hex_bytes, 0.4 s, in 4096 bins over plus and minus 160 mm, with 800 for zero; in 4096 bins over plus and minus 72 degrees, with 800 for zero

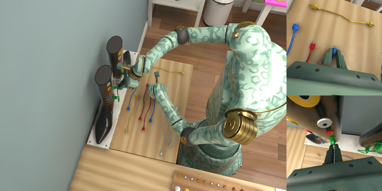R -96 1240 730, -56 83 -7, -13 0 99, 4. L 114 1443 843, 11 82 56, 98 0 -19, 14. Base. Camera 1459, 1 88 48, 100 -2 0

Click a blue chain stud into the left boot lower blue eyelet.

7E17F77E2802804801EF6800800800800800800FF27FE7FF800
